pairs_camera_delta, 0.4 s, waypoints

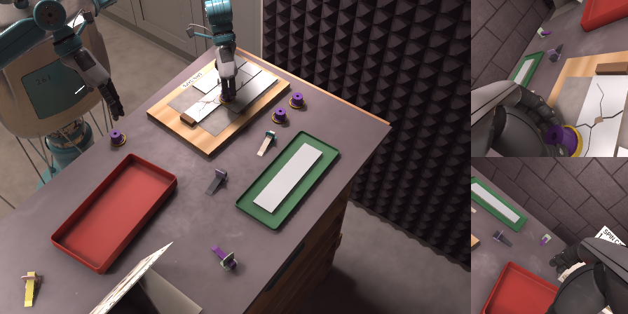R -310 -134 1236, 3 62 79, 69 56 -47, 96, tips 15 -12 123, 21 106 124, 4 106 125. L -26 -191 1502, 3 61 79, -26 -76 59, 20, tips 15 -28 124, 24 -64 125, 6 -63 124. Base. Camera 1130, -3 -62 -79

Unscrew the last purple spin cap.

R: position x=+1 y=+1 z=+0 | L: position x=+2 y=+2 z=+1 rotation rx=-1.2 ry=-25.1 rz=-32.5 grip=-16 thumb thumb_x=+2 thumb_y=-20 thumb_z=-6 index index_x=-2 index_y=+9 index_z=-3 middle middle_x=+0 middle_y=+7 middle_z=-3 | base forward=+0 left=+0 turn_left=+0.0
